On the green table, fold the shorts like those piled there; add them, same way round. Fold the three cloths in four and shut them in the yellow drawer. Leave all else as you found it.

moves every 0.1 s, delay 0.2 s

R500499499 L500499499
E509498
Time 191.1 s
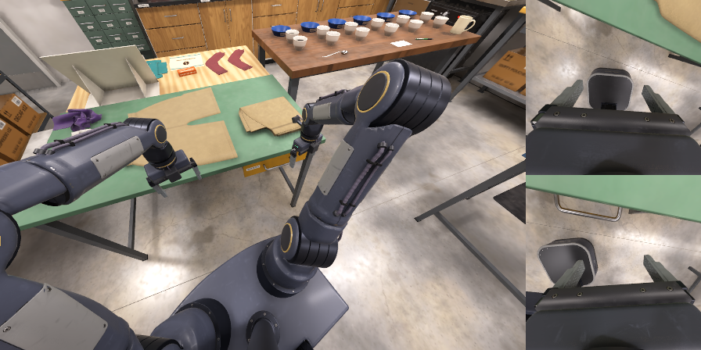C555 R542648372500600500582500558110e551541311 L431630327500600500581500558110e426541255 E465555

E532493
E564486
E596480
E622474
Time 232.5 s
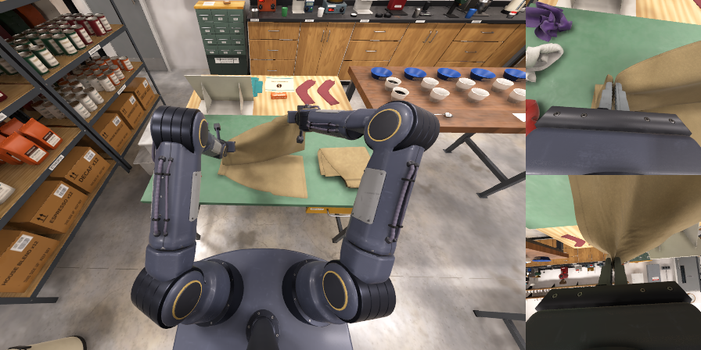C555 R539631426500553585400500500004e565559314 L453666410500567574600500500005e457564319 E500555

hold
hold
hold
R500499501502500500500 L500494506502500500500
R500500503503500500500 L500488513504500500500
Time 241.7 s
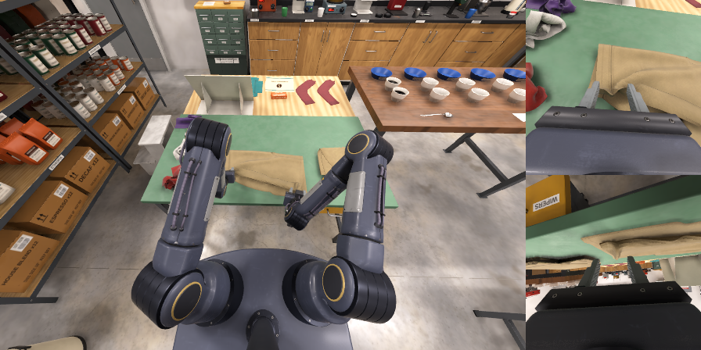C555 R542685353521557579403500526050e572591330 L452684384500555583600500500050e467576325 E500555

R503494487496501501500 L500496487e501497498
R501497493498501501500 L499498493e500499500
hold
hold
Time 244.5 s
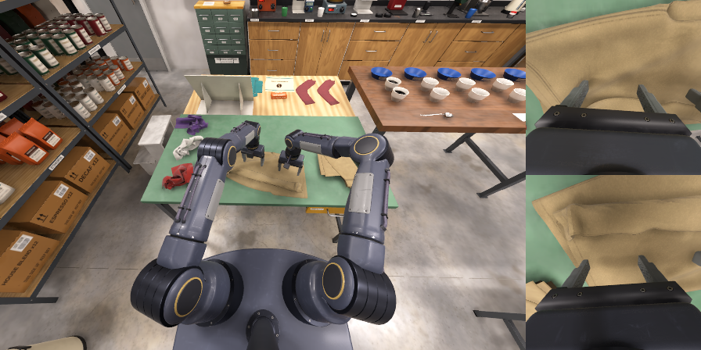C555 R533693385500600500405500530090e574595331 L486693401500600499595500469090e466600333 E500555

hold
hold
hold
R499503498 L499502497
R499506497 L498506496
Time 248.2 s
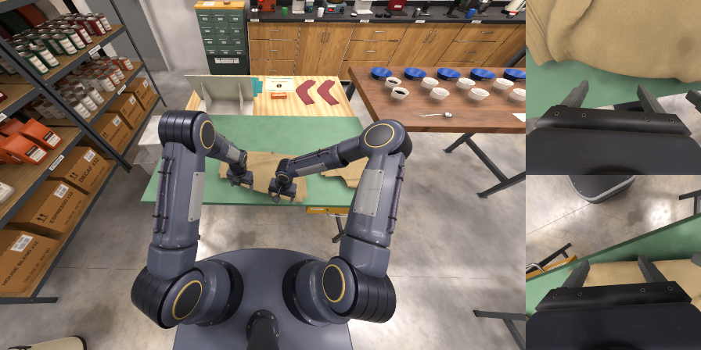C555 R520690345500600501405500531090e573578325 L473690361500600500595500469090e459567321 E500555

hold
hold
R513488500 L488488496500501500500
R525476502500501500500 L475476492501502500500
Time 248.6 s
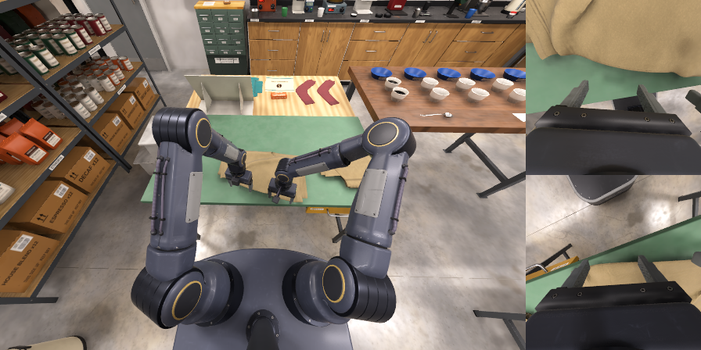C555 R520688344500600500405500531090e573576324 L472688359500600500595500469090e458564319 E500555

R530472502500503500500 L471471490501502500500
R530474501499503500497 L471474490500502500497
R533477501499502499500 L470477489500502500500
R535481500500502499500 L469481488500502500500
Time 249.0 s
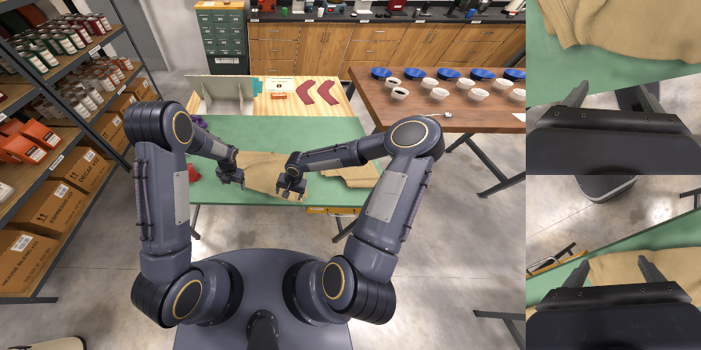C555 R532678345500600500406500533090e584568315 L461678356500600500594500467090e448555312 E500555

R537485499500502500495 L469485486500502500493
R538487500500502500492 L469487485500502500489
R538488500500503500500 L469488485500503500500
R538487499500503500495 L468488485499503500495
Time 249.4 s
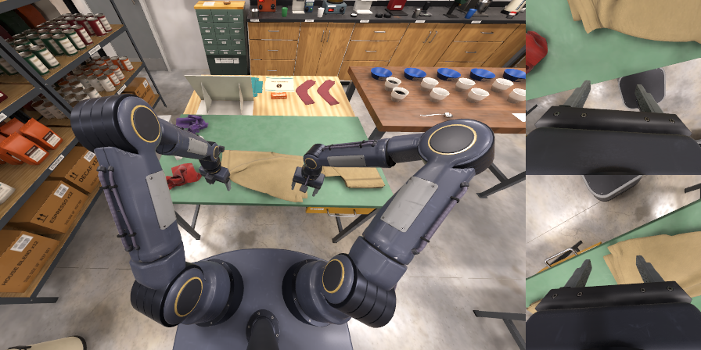C555 R548671345500600500407500536079e593563304 L447671350501600501593500463079e438549304 E500555

R539487499500502499500e516494477 L468487484499502501500
R538488499500502499496 L469487485500502501496
R539488499500503500500 L469488485500502500500
R536488499 L471489486500502500500
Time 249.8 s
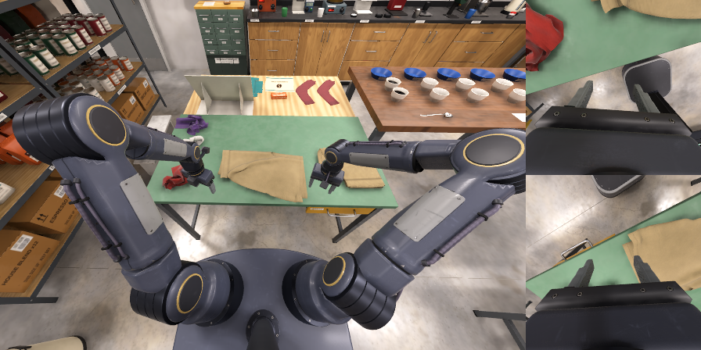C555 R565665345500600500408500540070e599559293 L433665344500600500592500460070e430545295 E500555

R522493499500501500500 L482493491
L494497497
hold
hold
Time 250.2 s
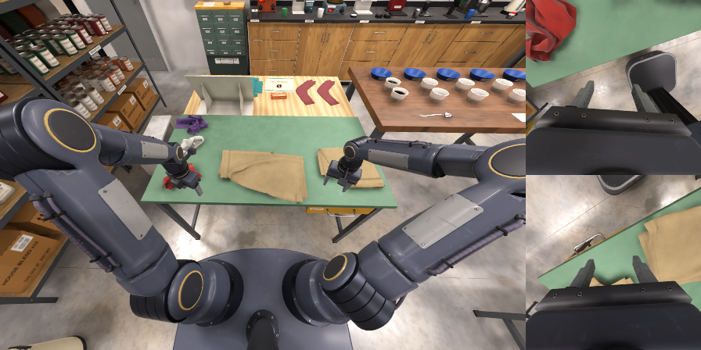C555 R575662346499600500409500542070e602558288 L425662340500600500591500458070e426543290 E500555

hold
hold
hold
R499499499
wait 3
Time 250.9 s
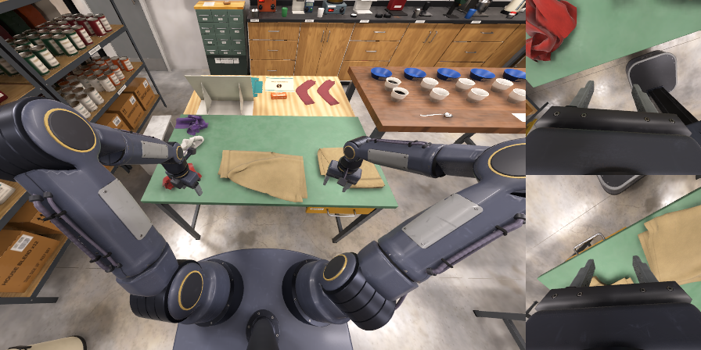C555 R575662345500600500409500542070e602558288 L425662340500600500591500458070e426543290 E500555

R500499499 B502499503
B510498514
L500500499 B521496528
B532495541
B540494553
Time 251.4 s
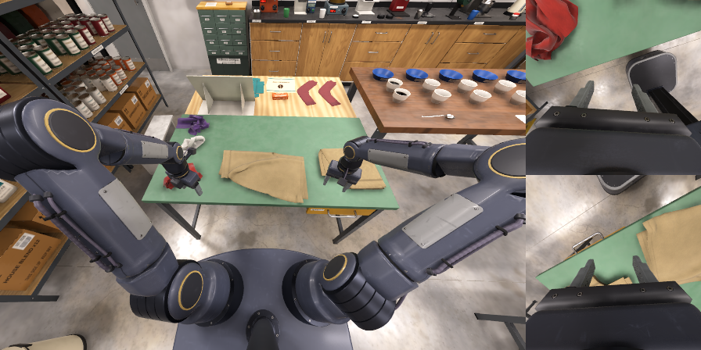C555 R575662346500600500409500542070e601558289 L425662341500600500591500458070e426543292 E500555

B546493562
B552493569
B553493570
B554492572
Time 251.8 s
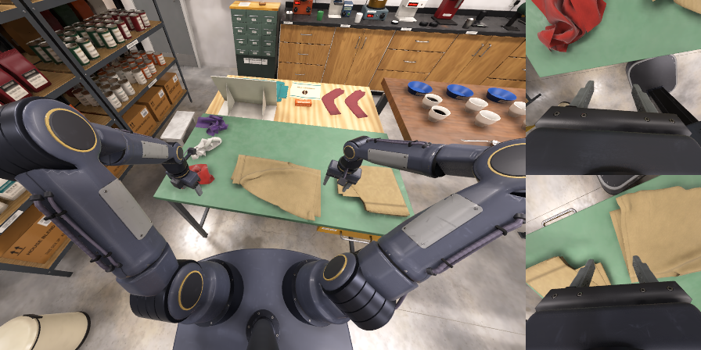C555 R575662346500600500409500542070e601558288 L425662341500600500591500458070e426543291 E500555

B550493568
B546494561
B538494551
B530495540
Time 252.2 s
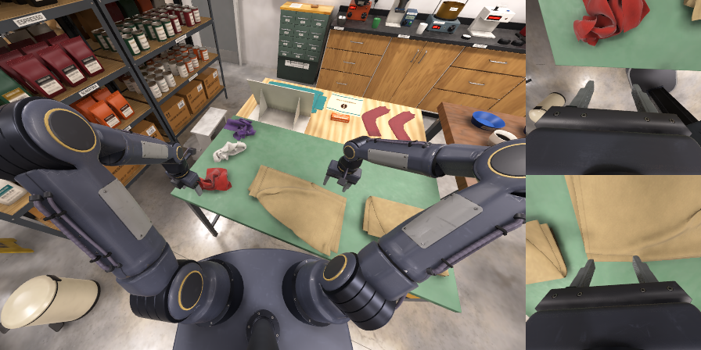C555 R575663345500600499409500542070e600558291 L425662340500600500591500458070e424543290 E500555

B519497526
B508498512
hold
hold
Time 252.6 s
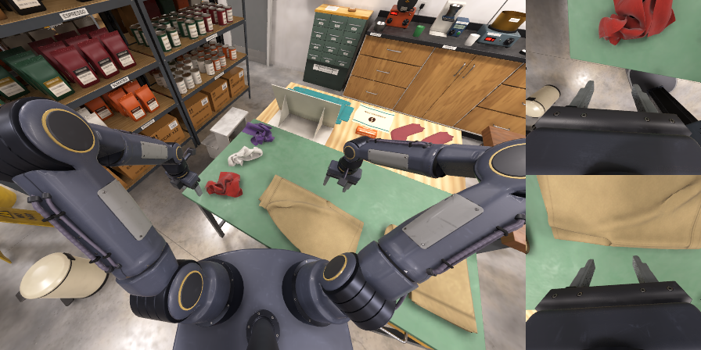C555 R575662345500600499409500542070e601558286 L425662339500600500591500458070e425543289 E500555

hold
hold
hold
hold
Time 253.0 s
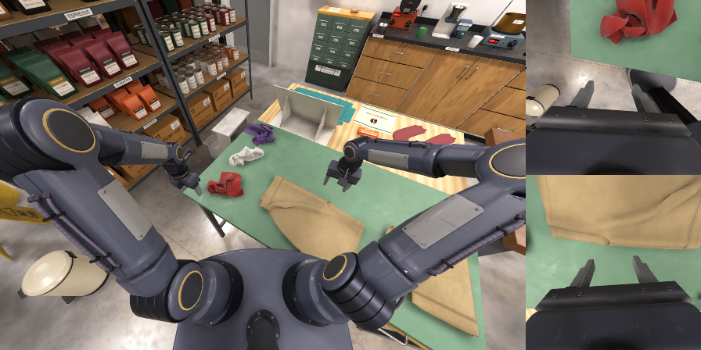C555 R575662345500600500409500542070e602558288 L425662340500600500591500458070e426543290 E500555

hold
R491503504499501500500 L518503501501501499500
R482506510499501499497 L536506503502501498497
R480508512499501499500 L542508504502501497500
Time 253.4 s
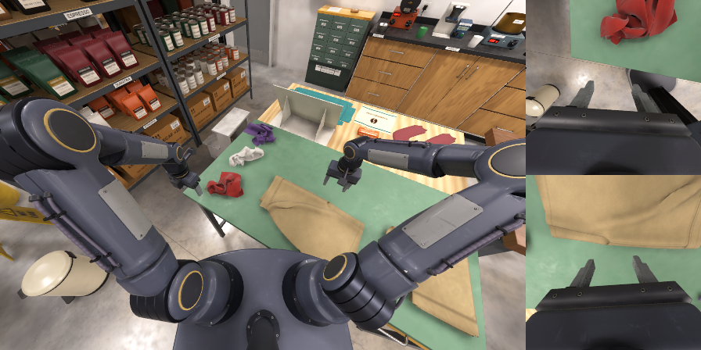C555 R575662346500600499409500542070e602558288 L426662340500600500591500458070e426543290 E500555

R480507511499502500500 L542507504502502497500
R479507512498502500500 L542507503503502497500
R479507512498502499497 L543507503503501497495
R479507511 L542507504502501497500
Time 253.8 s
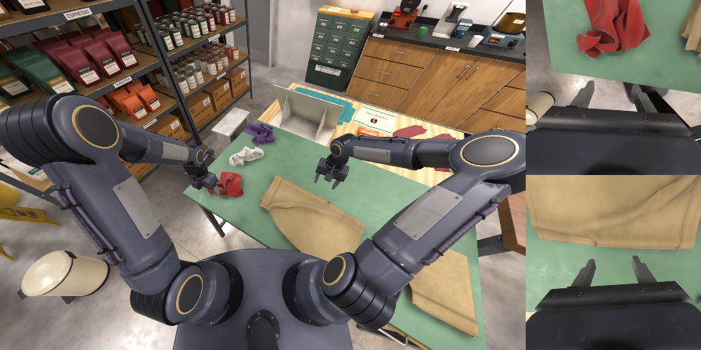C555 R566666351500600497410502544067e599562296 L445666343504600503590498456067e432544295 E500555

R480507511499501500500 L541507504502502497500
R479507512499502500500 L542507504503502497500
R479507511499502499500 L542507504503501497500
R479507511498502499500 L542507503502501497500
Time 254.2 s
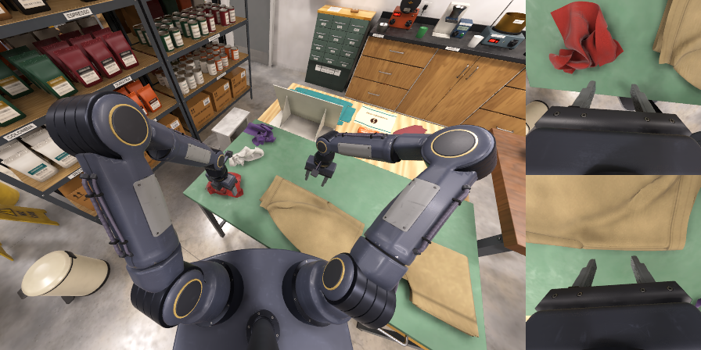C555 R557670357501600494411504546064e595567306 L463670345508599507589496454064e440546300 E500555

R480507512498502499497 L541507503502502497496
R480506512 L541507504502502497500
R478507511499501500500 L541508503502501497500
R479511511 L532511501502501498500
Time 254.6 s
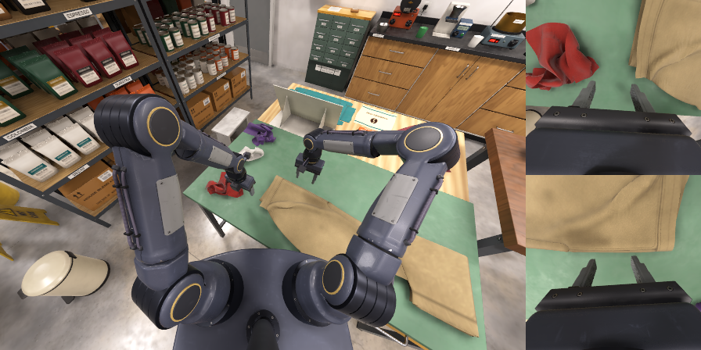C555 R547673362503600491413506549064e588572314 L482673346512599510587494452064e451548304 E500555

R479515512 L523514498
R477517512 L518517497
R477518512 L516518496
R478518512 L515518496
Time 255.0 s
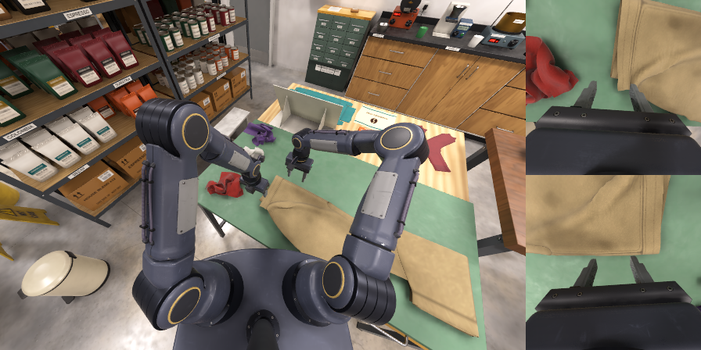C555 R537680368502599490413507549061e579580324 L497680347514598511587493451060e464554309 E500555

R478518512 L515518496
R478518512 L515519496
R480517511e483522512 L514517497
R488510506e491515507 L509510498
